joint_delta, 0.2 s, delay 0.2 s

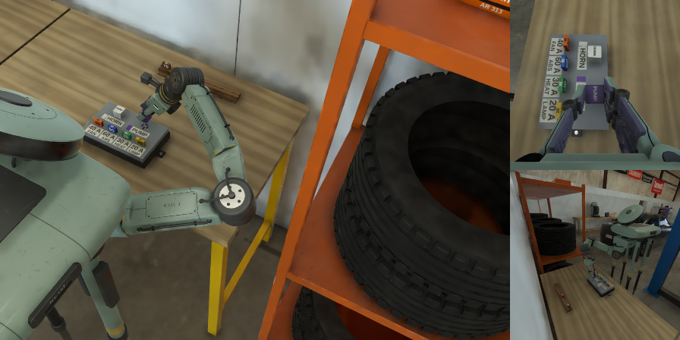R joints 67 100 -75 119 128 -69 141, 623 104 110, -1 59 -81, 100 2 0, 27. Torso joints 618. Base. Camera -201 -571 1234, 57 21 -80, 45 -89 9

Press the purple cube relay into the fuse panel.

R502492482515481518505473 B500500500
